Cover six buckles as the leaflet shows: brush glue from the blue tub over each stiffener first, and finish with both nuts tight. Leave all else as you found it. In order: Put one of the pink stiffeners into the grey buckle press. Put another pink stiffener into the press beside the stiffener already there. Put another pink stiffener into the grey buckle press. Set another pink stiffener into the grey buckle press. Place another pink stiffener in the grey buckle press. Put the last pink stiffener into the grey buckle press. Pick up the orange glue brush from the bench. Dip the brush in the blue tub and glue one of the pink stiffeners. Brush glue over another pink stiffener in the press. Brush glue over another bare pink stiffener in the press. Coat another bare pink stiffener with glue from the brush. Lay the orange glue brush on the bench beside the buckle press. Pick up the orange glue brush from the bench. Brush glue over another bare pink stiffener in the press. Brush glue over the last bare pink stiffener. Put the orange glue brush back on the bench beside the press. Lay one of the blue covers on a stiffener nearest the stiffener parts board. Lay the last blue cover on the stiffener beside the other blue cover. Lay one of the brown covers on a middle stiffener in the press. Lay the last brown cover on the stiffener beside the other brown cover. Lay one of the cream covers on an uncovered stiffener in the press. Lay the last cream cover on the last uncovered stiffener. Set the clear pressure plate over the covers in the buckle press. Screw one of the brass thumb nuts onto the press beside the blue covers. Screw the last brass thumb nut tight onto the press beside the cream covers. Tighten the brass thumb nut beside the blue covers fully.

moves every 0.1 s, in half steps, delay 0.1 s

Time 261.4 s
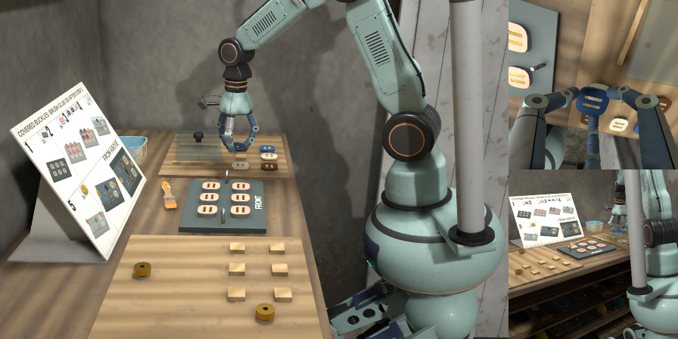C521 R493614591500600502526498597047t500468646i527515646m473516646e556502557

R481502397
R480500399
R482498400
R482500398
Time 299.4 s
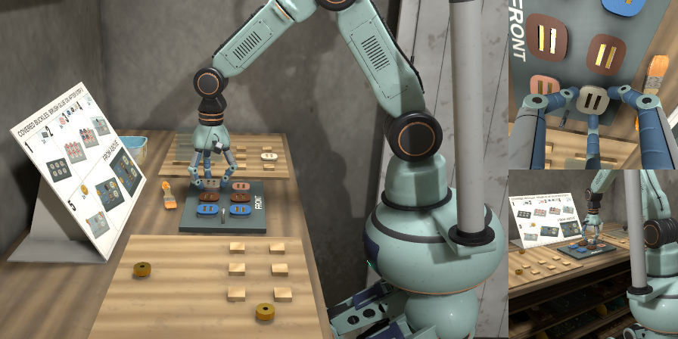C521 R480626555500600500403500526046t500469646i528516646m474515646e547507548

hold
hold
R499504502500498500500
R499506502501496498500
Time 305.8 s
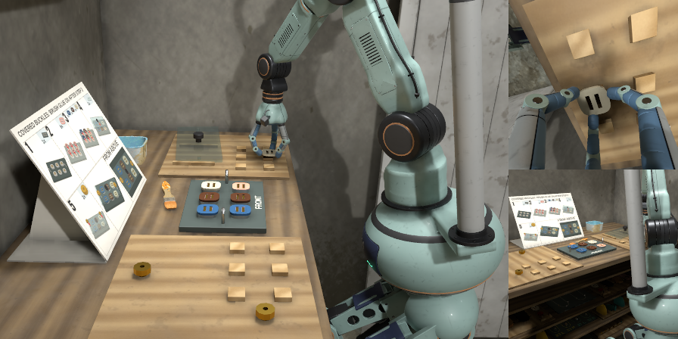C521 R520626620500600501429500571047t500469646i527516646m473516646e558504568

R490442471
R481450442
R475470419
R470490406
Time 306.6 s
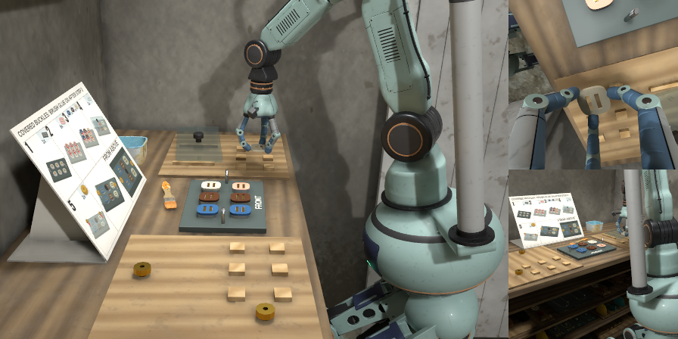C521 R510614589500600502429499571047t500468646i527516646m473516646e567497552

R468502400
R468502400
R469506403
R470514410498498499500
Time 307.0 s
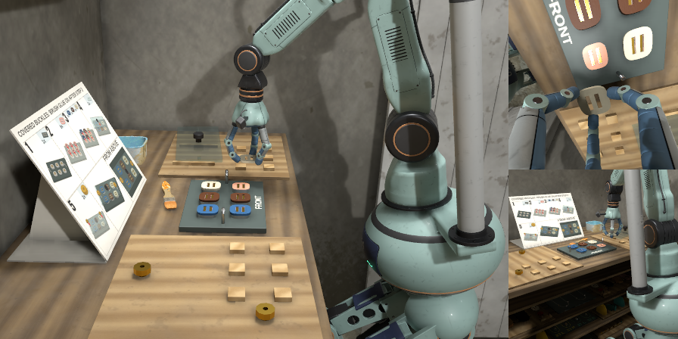C521 R503614568500600502429499571047t500468646i527516646m473516646e568497548

R478534436
R487552467i490492497
R494552488
R499536497
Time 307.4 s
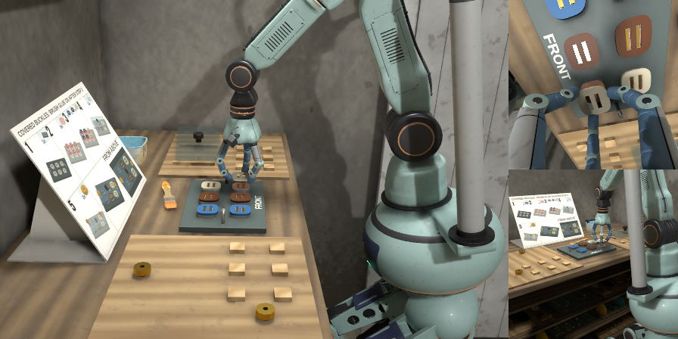C521 R499623556501600501429500570047t500468646i527515646m473516646e562499546

R500518500
R500506500
hold
hold
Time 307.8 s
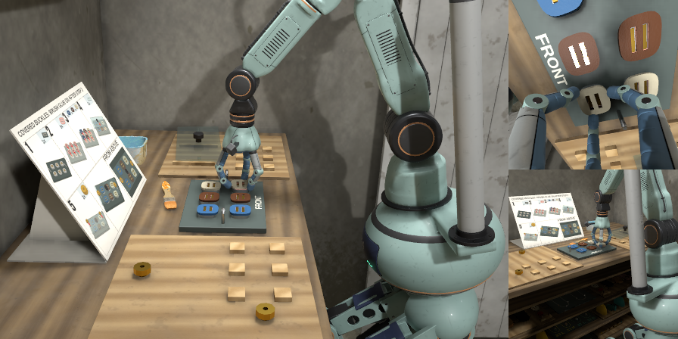C521 R499626556501600501429500570047t500468646i528515646m474516646e559500547

R502502501496504500500
R501504503494508499500
R499506502
R499508502
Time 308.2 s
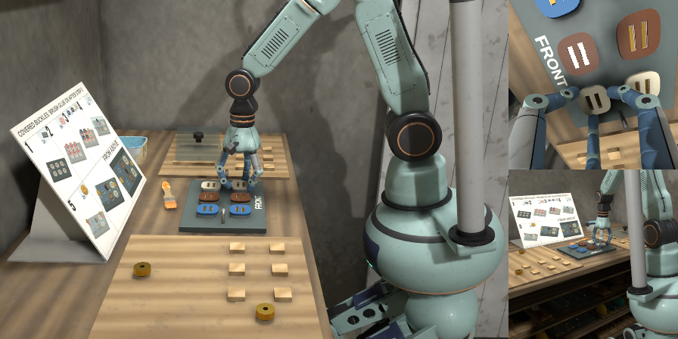C521 R499627556501600498431502573047t500468646i528515646m474516646e558501547

R500506500
hold
hold
Rt500507498i492494497m507495498
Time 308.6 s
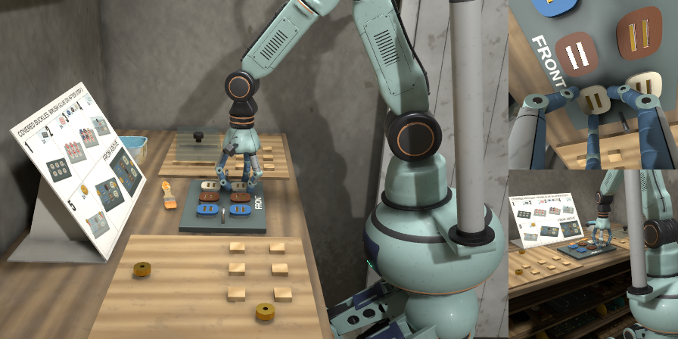C521 R499628556501600498431502573047t500468646i528515646m474516646e557501547

Rt500503499i497498499m502498499
Rt500499500i501501500m499501500
Rt500497500i503502500m497502500
Rt500496500i503502500m497502500
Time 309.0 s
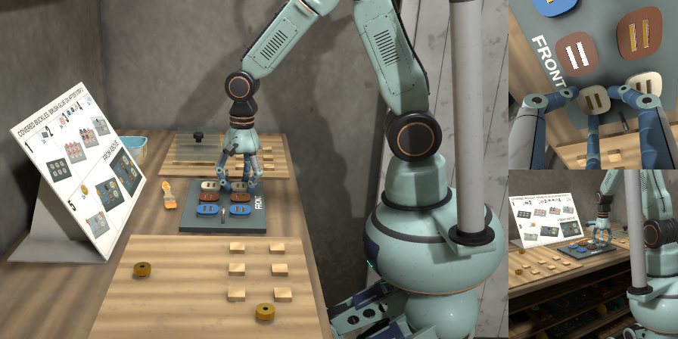C521 R499628556501600498431502573049t500467647i529516647m472516646e558501547

Ri502501500
hold
Rm499500500
R500496500i501501500m499500500
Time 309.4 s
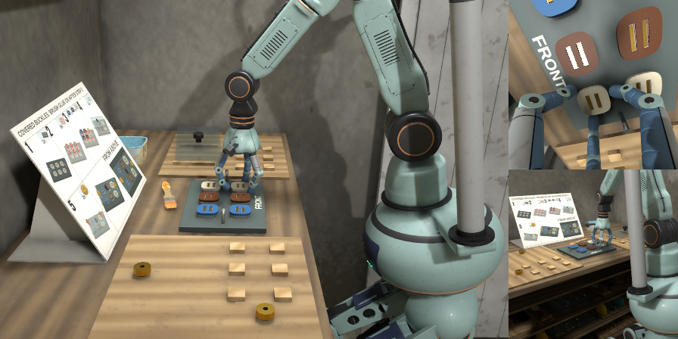C521 R499628556501600498431502573055t500464647i531517647m470518646e558501547

R500478500500492500500
R501456503500482500500
R497436512498462499500
R491430524498444499500
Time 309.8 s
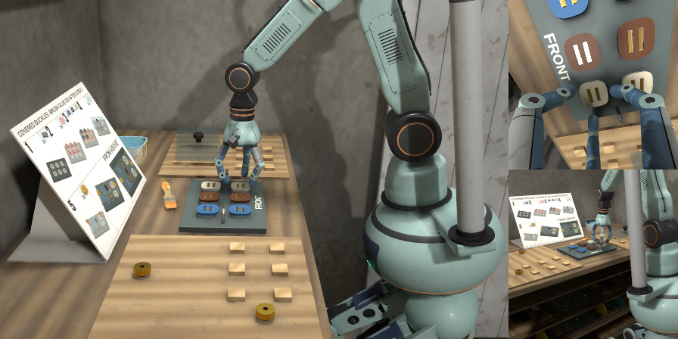C521 R499621556501600498424502565056t500464647i532518647m469518646e561499547

R483450541500434500500
R477480553500430500500
R470496568498428499500
R465502581500428500500
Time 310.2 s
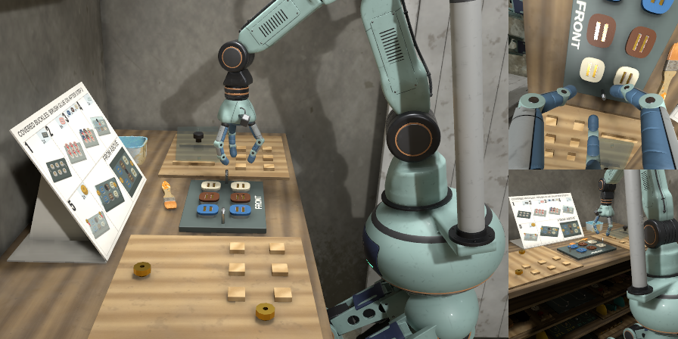C521 R495612566503600498402503521057t500464647i532518647m469518646e563499548

R465502587502430501500
R465502587503428499500
R463502586501428498500
R463502586500428500500
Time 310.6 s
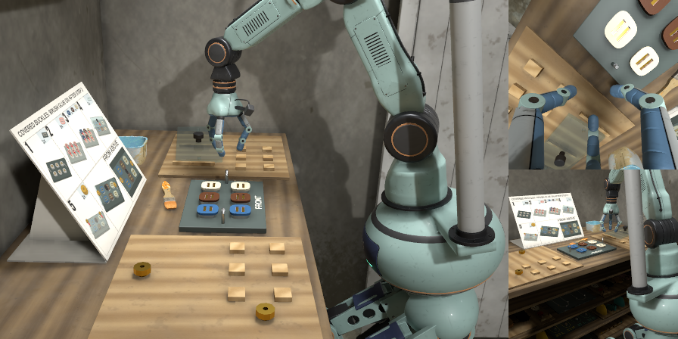C521 R487613585504600499405504468057t500464647i532518647m469518646e554503555

R465500587502428501500
R465500585502428501500
R463502586502428501500
R463502586504428500500
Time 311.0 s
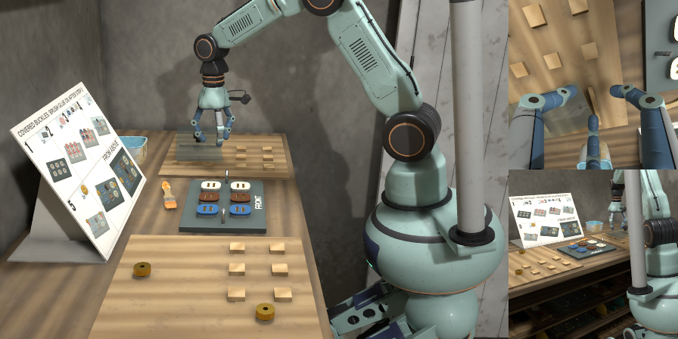C521 R479613604505600501436504423057t500464647i532518647m469518646e545510563

R465500587504428500500
R465500585502428501500
R466502584502430501500
R465502583504432502500
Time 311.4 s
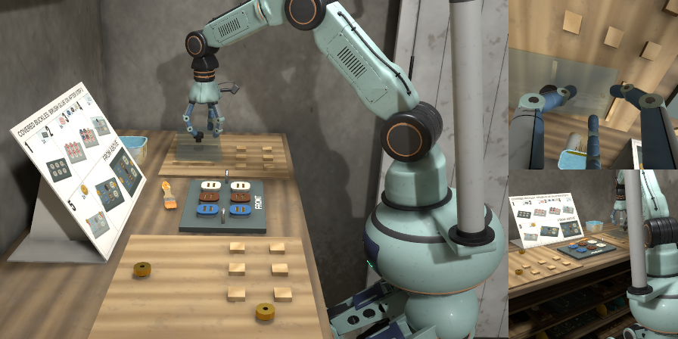C521 R471613624504600504485505401057t500464647i532518647m469518646e538519573

R469500574504440502500
R475500561502448501500
R483502545502462501500
R488502530502474501500
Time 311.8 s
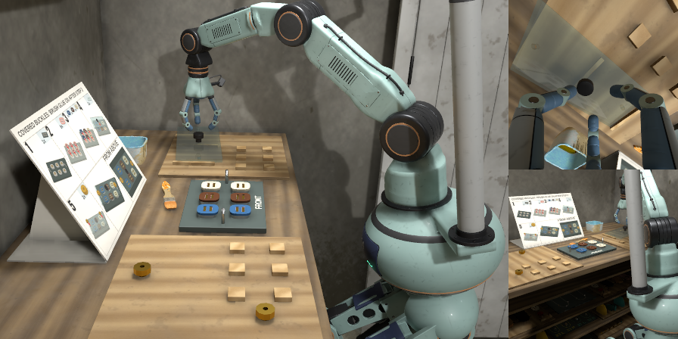C521 R465613639502600506527506404057t500464647i532518647m469518646e532530583

R492500516502486501500
R497500505
hold
hold
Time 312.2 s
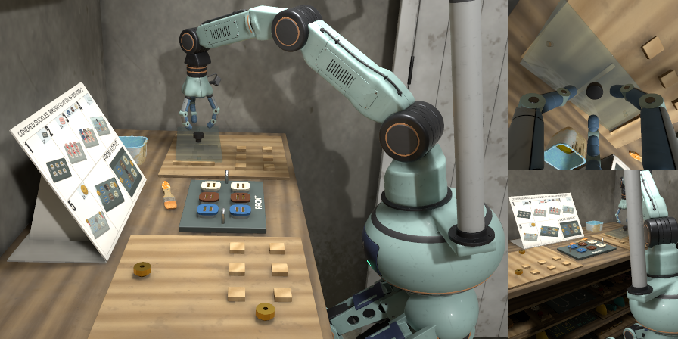C521 R464614642501600507536506407057t500464647i532518647m469518646e531533586

R502520501t500505500i496498500m503498500
R502540501
R502542501500502500500t500505500i496498500m503498500
R502532501t500504500i496498500m503498500
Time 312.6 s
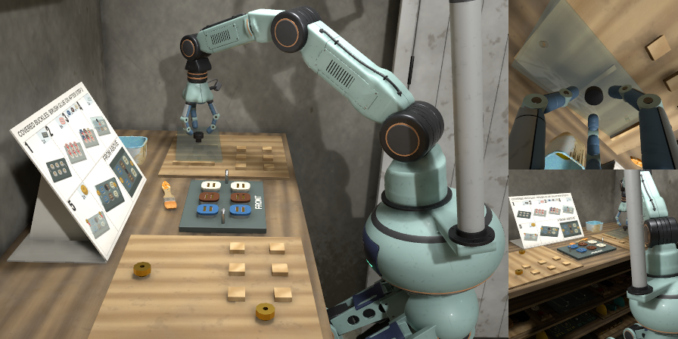C521 R464619642501600507536506407050t500468646i529517647m471517646e531534586

R502518501t500503500i496498500m503498500
R500506500i497498499
Rt500506498i493496497m507496498
Rt500502500i498499500m501499500
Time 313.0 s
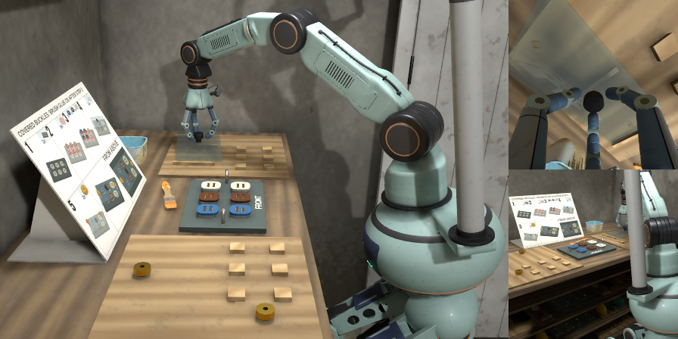C521 R464622642500600507535507407042t500471646i525515646m474515646e530535586

Rt500504501i498499501m502499501
Rt500502501i499499501m502499501
R500500500501498498500t500504501i497498501
Rt500505500i496498500m504498500
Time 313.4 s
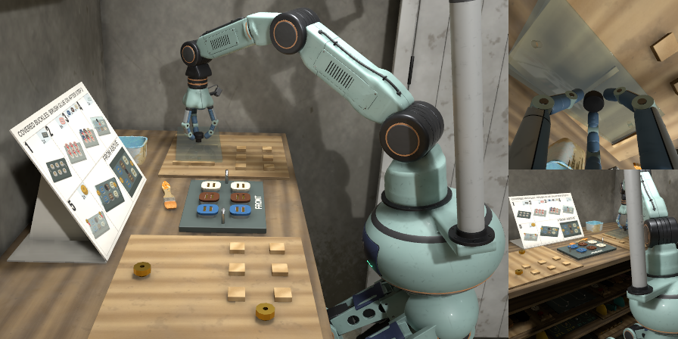C521 R464622642501600507535507407034t500476647i522513646m478513646e530535586

Rt500505500i496498500m504498500
Rt500506499i496498500m504498500
Rt500502499i499499500m501499500
R500498500t500510495i488493494m511493494
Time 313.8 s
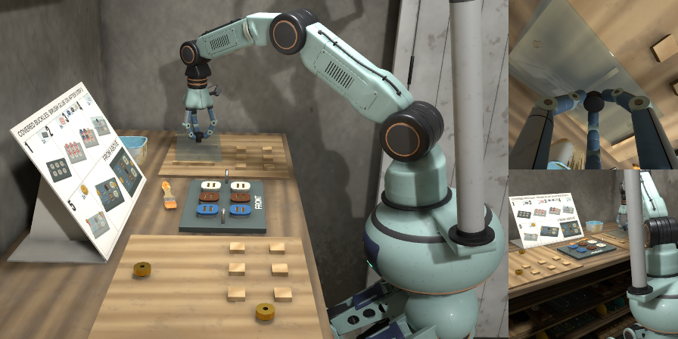C521 R464622642501600508536507407028t500480647i519512647m480512647e530536586

R500494500t500518491i478487487m521487487
R500488500t500523488i473484482m527484482
R500478500
R502464501
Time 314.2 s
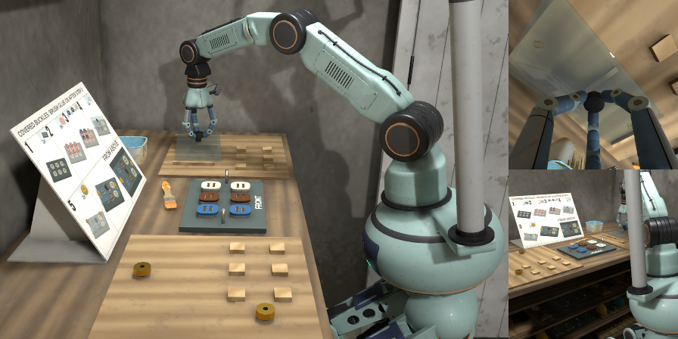C521 R464621642501600507536506407024t500481646i518511646m481511646e530535586

R501446498t500521489
R504428487497502501500
R508422470
R514448443498502499500
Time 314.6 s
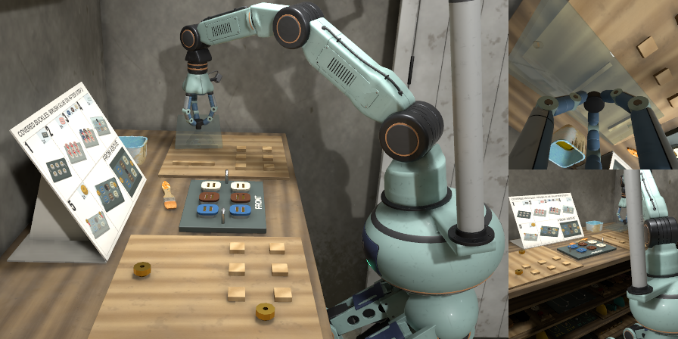C521 R465609640501600506535506406024t500482646i518511646m481511646e532532585

R520478417498502499500
R524492405498502499500
R525496403498502499500
R525498403496502498500
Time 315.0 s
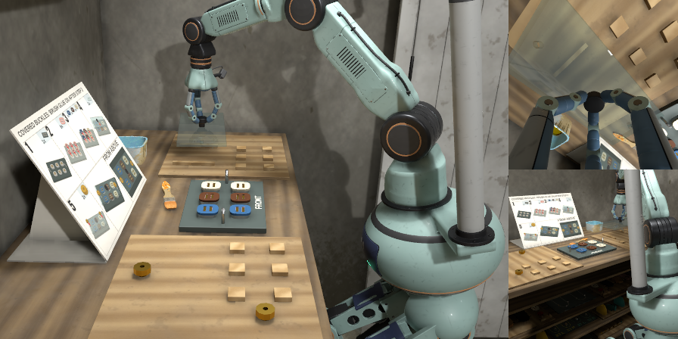C521 R469605622501600506534505406024t500482646i518511646m481511646e538520574

R525498403496502500500
R525496403497504501500
R524496405
R525496403496502498500
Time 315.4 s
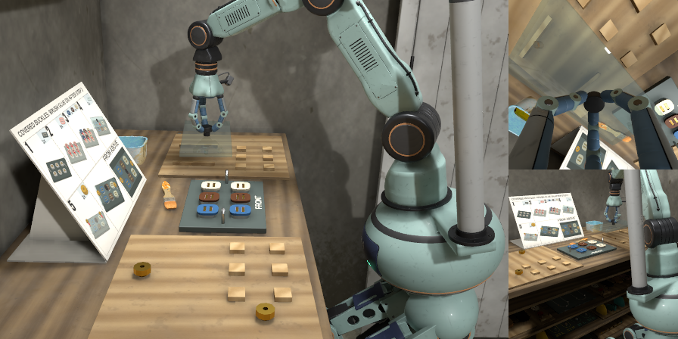C521 R474605601501600504532504405024t500482646i518511646m481511646e545510563

R525496403
R524496405496502498500
R524496405
R524498405496502500500
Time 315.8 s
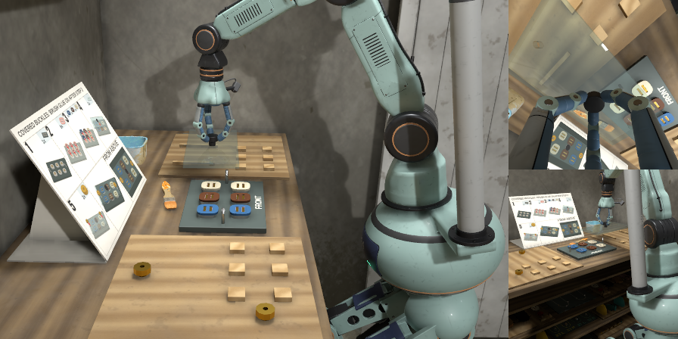C521 R479605580501600503531502405024t500482646i518511646m481511646e552504554

R524498405496502500500
R525496403
R524496405498502499500
R523498407496504498500
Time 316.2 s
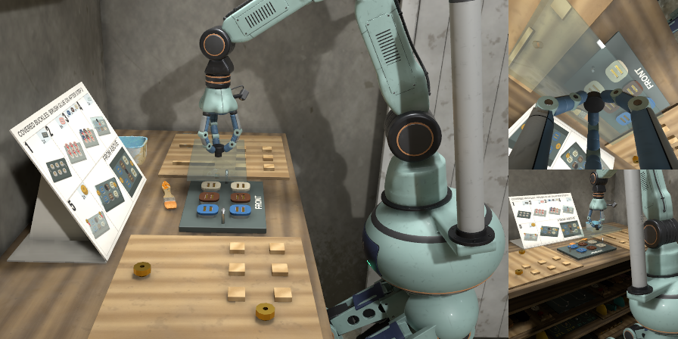C521 R484605559501600502529501404024t500482646i518511646m481511646e559500548

R522500413
R518510426496502500500
R513520446
R508524470
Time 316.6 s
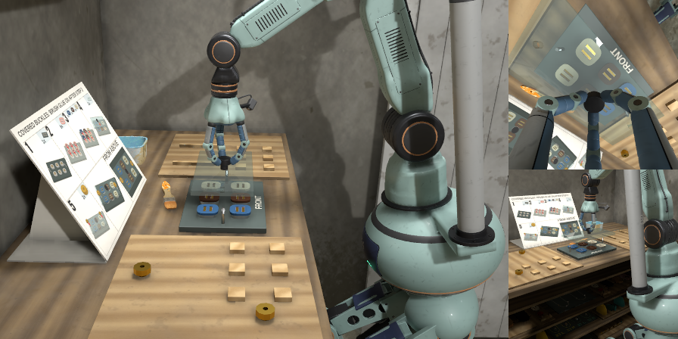C521 R489607541501600500528499404024t500482646i518511646m481511646e563499544

R503524490
R500514500
hold
R500496500
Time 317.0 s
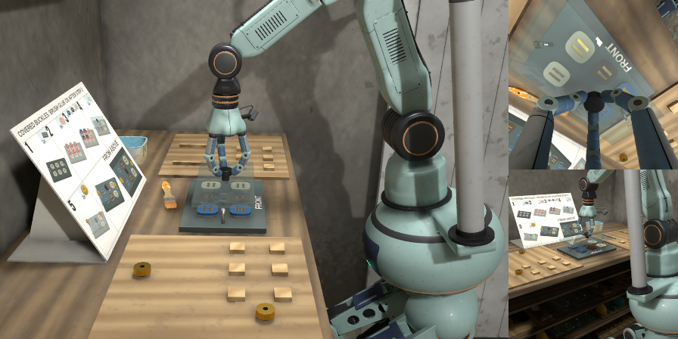C521 R489611539501600499527499404024t500482646i518511646m481511646e561499543

hold
hold
R498502504
R497506507501500498500
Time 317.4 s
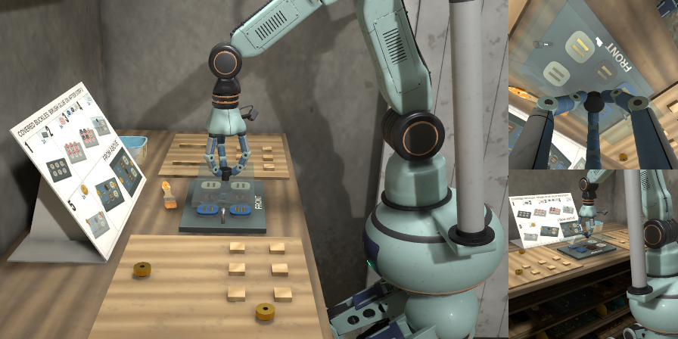C521 R489611538501600499528499404024t500482646i518511646m481511646e561499543

R499506506
R499504502
R500504500
R500504500
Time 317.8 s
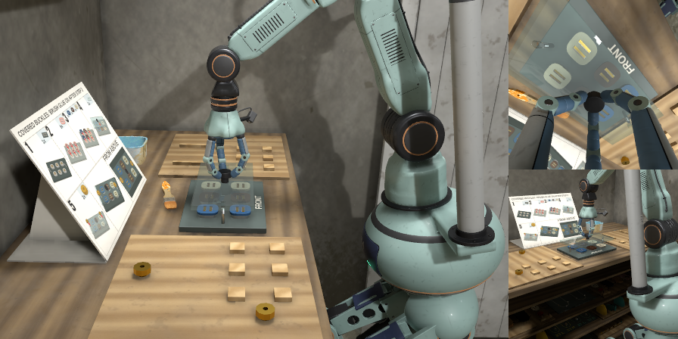C521 R489613539502600499527499404024t500482646i518511646m481511646e560500544

hold
hold
R503496499
R503492499
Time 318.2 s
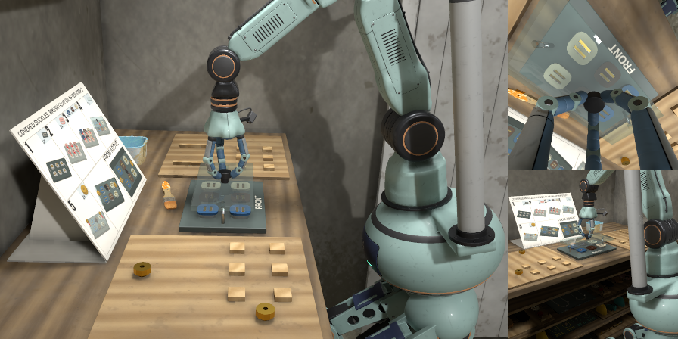C521 R489613540502600500527499404024t500482646i517511646m481511646e559500544

R500492500
hold
R500496500
Rt500520489i474485482m527486483
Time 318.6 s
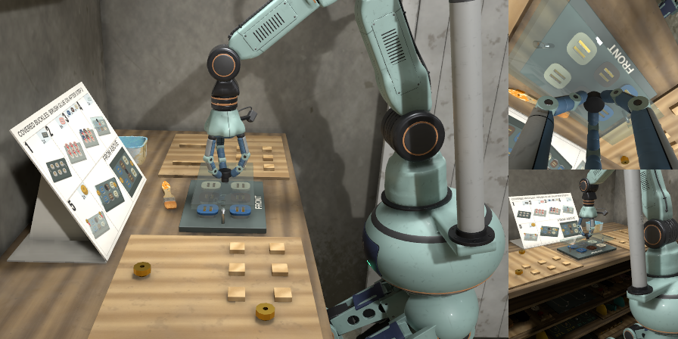C521 R489612539502600500527499404024t500482646i518511646m481511646e560500544

hold
R500496500
hold
R500498500
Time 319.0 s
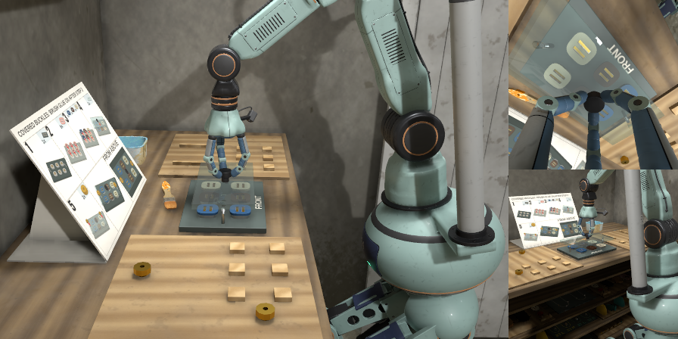C521 R489612539502600499527499404024t500482646i518511646m482511646e560500544

R500502500
R500504500
R500502500
R502500501
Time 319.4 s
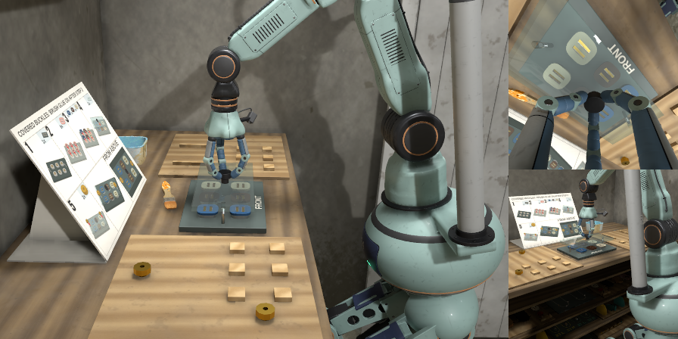C521 R489613539502600499527499404024t500482646i518511646m482511646e559500544

hold
hold
hold
R500504500
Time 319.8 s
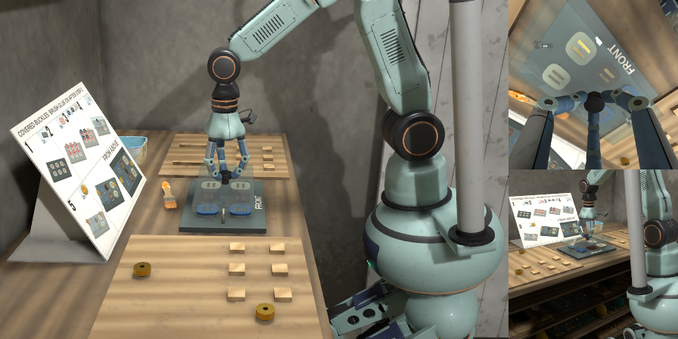C521 R489614539502600499527499404024t500482646i518511646m482511646e559500544

R500510500
R497512501
R496508500
R499504497
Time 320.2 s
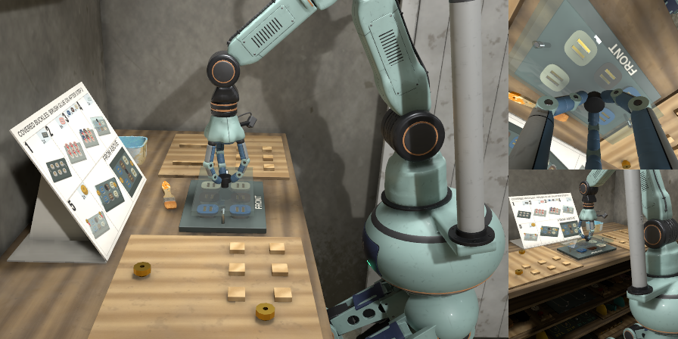C521 R489616539502600499527499404024t500482646i518511646m482511646e558501543

R504500497
R504500500
R505498503
R502498505
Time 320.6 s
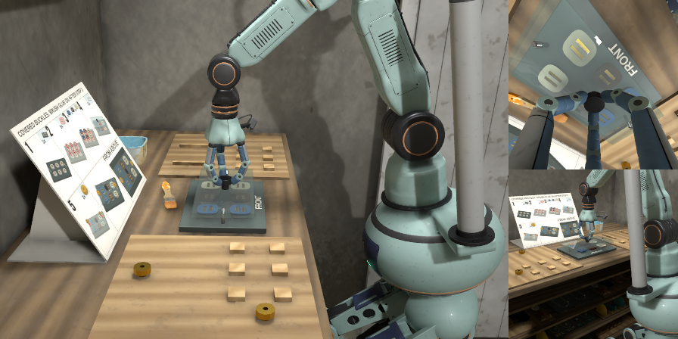C521 R489617539502600499528499404024t500482646i517511646m482511646e558501543

R497498505
R495498502
R494498499
R499498497
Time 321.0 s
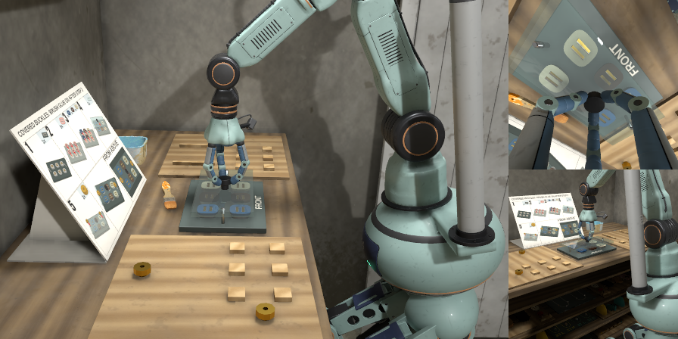C521 R489617539502600499527499404024t500482646i518511646m482511646e557501543

R503498495
R505498498
R507498503
R503498508t500519490i473485482m527485482
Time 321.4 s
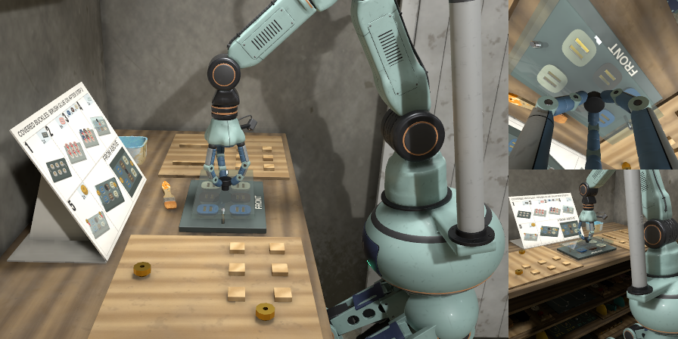C521 R490617539502600499528499404024t500482646i517511646m482511646e557501543

R498500508
R496502503
R498504499
R500504500
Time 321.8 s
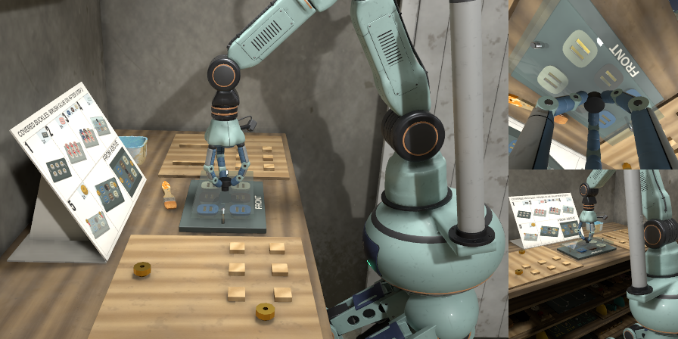C521 R489618539502600499527499404024t500482646i517511646m481511646e557501543

R500504500
hold
hold
hold
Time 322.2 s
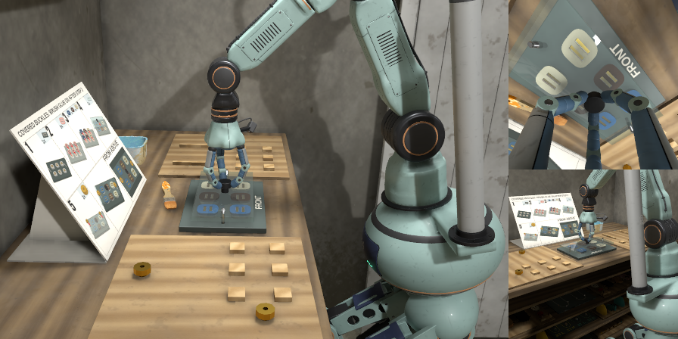C521 R489619539502600499528499404024t500482646i517511646m481511646e556502543

hold
hold
hold
hold
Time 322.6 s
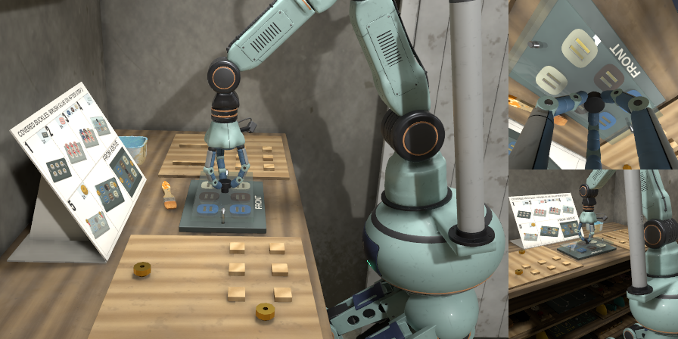C521 R489619539502600499528499404024t500482646i517511646m481511646e556502543

hold
hold
hold
hold
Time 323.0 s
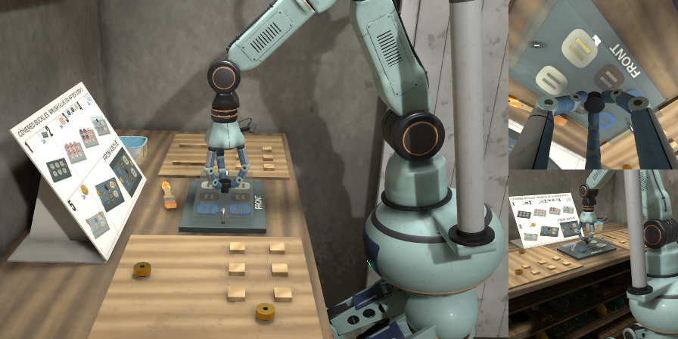C521 R489619539502600499528499404024t500482646i517511646m481511646e556502543

hold
hold
hold
hold
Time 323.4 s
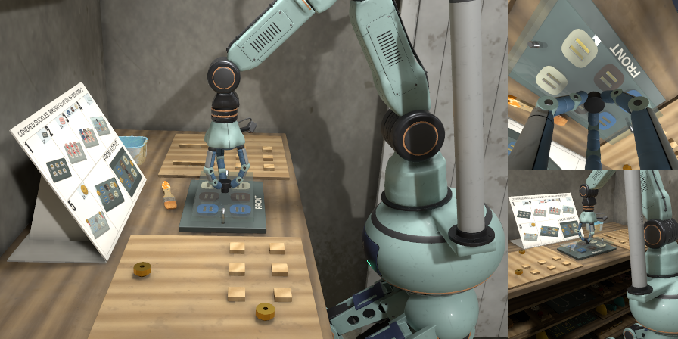C521 R489619539502600499528499404024t500482646i517511646m481511646e556502543

hold
Rt499518491
hold
hold
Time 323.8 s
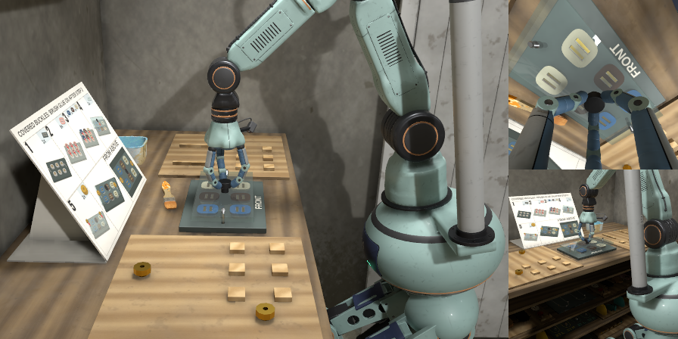C521 R489619539502600499528499404024t500482646i517511646m481511646e556502543

hold
hold
hold
hold
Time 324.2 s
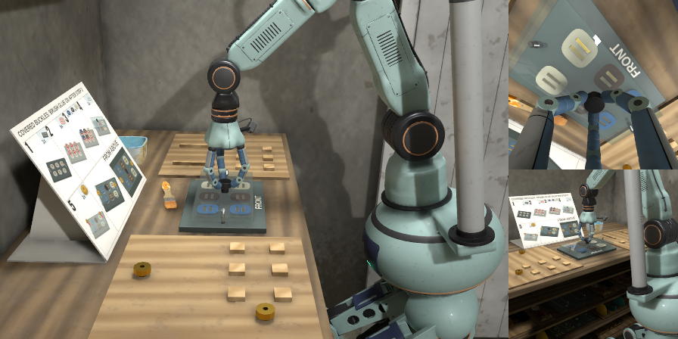C521 R489619539502600499528499404024t500482646i517511646m481511646e556502543

hold
hold
hold
hold
